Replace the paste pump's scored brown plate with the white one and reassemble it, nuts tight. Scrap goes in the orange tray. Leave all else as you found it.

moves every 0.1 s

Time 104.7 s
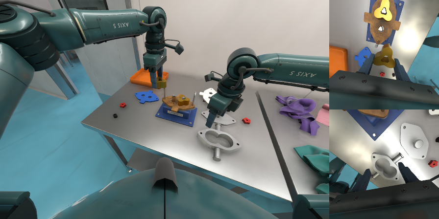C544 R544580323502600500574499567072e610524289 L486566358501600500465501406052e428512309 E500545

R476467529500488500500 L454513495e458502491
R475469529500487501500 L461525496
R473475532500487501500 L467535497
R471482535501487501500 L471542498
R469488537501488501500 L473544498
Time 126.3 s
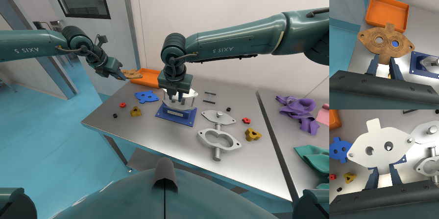C544 R509574344511595529594500465030e573508306 L445567373520582553593500464029e385514286 E500545

R502499499
R501499500
R500499501
R498500501
R497500500
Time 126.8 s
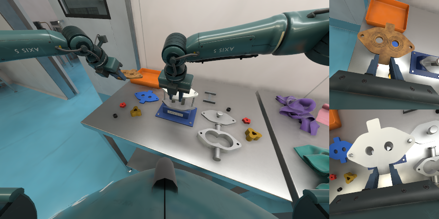C544 R509574345510595528594500465030e573508307 L445567373520582553593500464029e385514286 E500545

R499500499
R500501499
hold
R500500499
hold
hold
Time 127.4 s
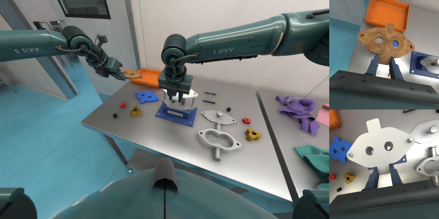C544 R509574344510595529594500465030e573509306 L445567373520582553593500464029e385515286 E500545

R500506499
R500513499
R500518499499500500500
R500517499
R500514499
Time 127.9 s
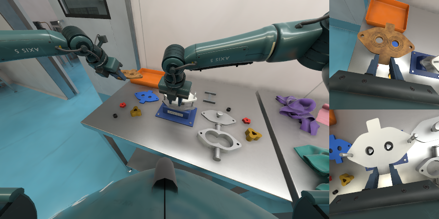C544 R509581344511595528594500465030e573512308 L445567373520582553593500464029e385514286 E500545

R500509499
hold
R499501499
hold
hold
R499510499
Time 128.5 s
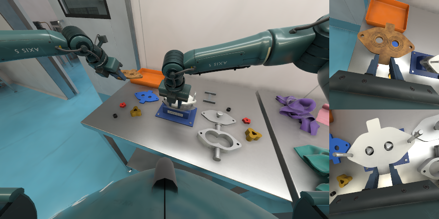C544 R509583344511595528594500465030e573513308 L445567373520582553593500464029e385515286 E500545

R499519498500500501500
R500519498
R500514498499500501517
hold
hold
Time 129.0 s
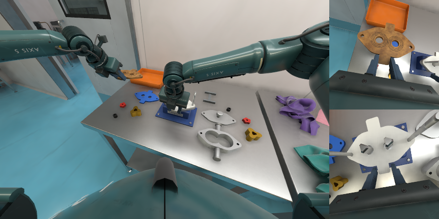C544 R509591344510596528593501464039e572517310 L445567373520582553593500464029e385515286 E500545

R500499501
hold
hold
hold
R500496500
R500491500500499499500
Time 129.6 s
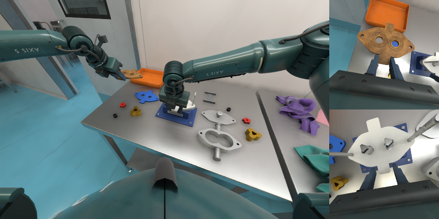C544 R509590344510596528593501465047e572516310 L445567373520582553593500464029e385515286 E500545

R500482500499495499500
R500476499498490498522
R501470500497486497500
R500467500496484496500
R501467500496483496500
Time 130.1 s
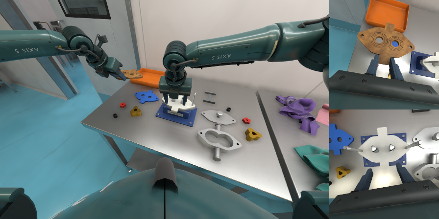C544 R509578344509596526598496480065e574511307 L445567373520582553593500464029e385515286 E500545

R502470500496482496500
R506477501496482497500
R510484501496482497500
R518490501496482497500e516497493
R526495502496482497500
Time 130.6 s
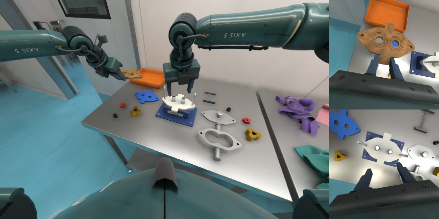C544 R512566344507598521598490514069e579508305 L445567373520582553593500464029e385515286 E500545

R531498502496482497500
R534499503496482497500
R536499503496482498500
R536499503496482498500
R535500503497481498500
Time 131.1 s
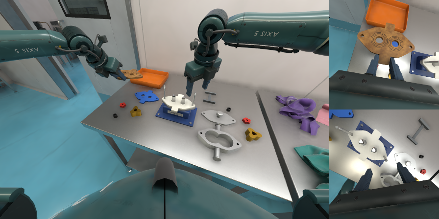C544 R531564346505599515586488550069e593512299 L445567373520582553593500464029e385515286 E500545

R535500503497481498500
R535501503497482498500
R535504503497482498500
R533510503497482498500
R531515503496482498500
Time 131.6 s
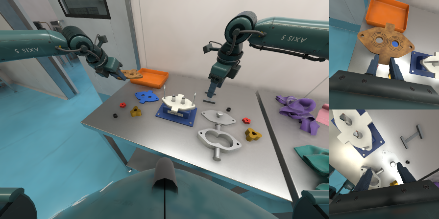C544 R550566347504599511563489577069e604517293 L445567373520582553593500464029e385515286 E500545

R528519502496481499500
R526523501497481499500e513511491
R525525502497482499500e511511492
R525525502497482500500e510513493
R524524502497481500500e510512492
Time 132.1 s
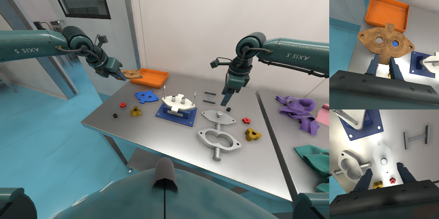C544 R564578349502600505534494594069e611524288 L445567373520582553593500464029e385515286 E500545

R522522501497481500500
R519519501497481500500
R515514501498483500500
R510509500498486500500
R506506500499490501500
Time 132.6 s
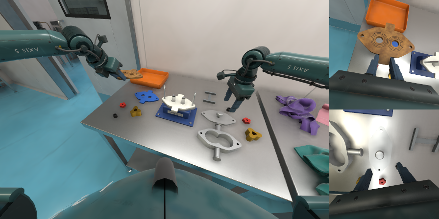C544 R573588349501600501502499600069e614528286 L445567373520582553593500464029e385515286 E500545

hold
R500501500500498500500
hold
hold
B500501499
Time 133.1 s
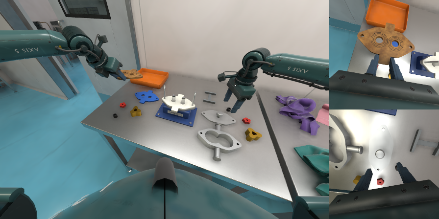C544 R574588349500600501497499600069e614529286 L445567373520582553593500464029e385514286 E500545

B500504491
B501511476
B503518459
B505525446
B506529437
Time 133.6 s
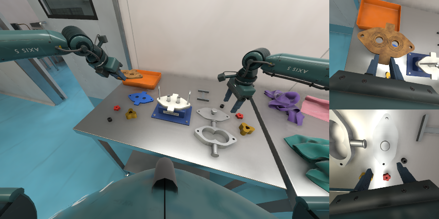C544 R573588349500600501497499600069e614529286 L445567373520582553593500464029e385514286 E500545

B506531432
B506530433
B506527439
B505522449
B503516463
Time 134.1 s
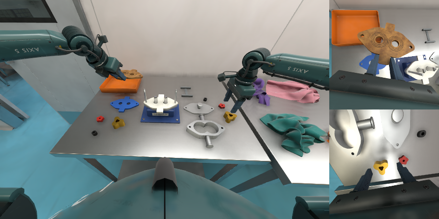C544 R574588349500600501497499600069e614529286 L445567373520582553593500464029e385514286 E500545

B501509480
hold
hold
R501500500
hold
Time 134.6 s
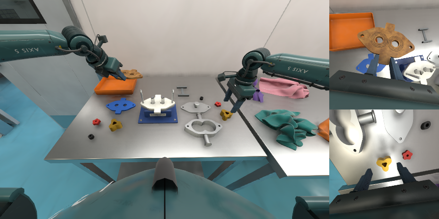C544 R574588349500600501497499600069e614529286 L445567373520582553593500464029e385515286 E500545

hold
hold
R500512500 L495503506500497500500
R499525499 L488508514501495500500
R499534499 L481514524501493500500
R499535500 L475518530501492500500
